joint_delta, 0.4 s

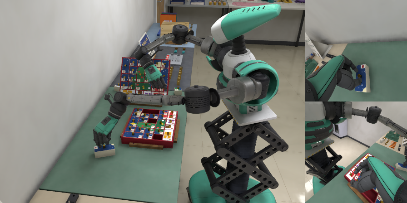R joints 117 47 -109 97 147 -79 -49, 401 -108 168, -47 -5 -88, -13 99 1, 10, tips 15 29 124, 15 64 126, 6 44 74, -9 41 66, -21 39 59. L joints 102 26 -105 61 61 -68 80, 714 215 58, 0 0 -100, -82 -57 0, 10, tips 15 -29 125, 15 -65 125, 7 -44 74, -10 -40 66, -21 -39 59. Torso joints 200. Base. Camera 600 1300 826, -8 -88 -46, -100 10 0

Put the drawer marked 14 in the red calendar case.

R500500500500500500500499t500500500i500500500m500500500r500500500l500500500 L492500499499493507506498t500497500i500503500m500500500r500500500l500500500 B500500500
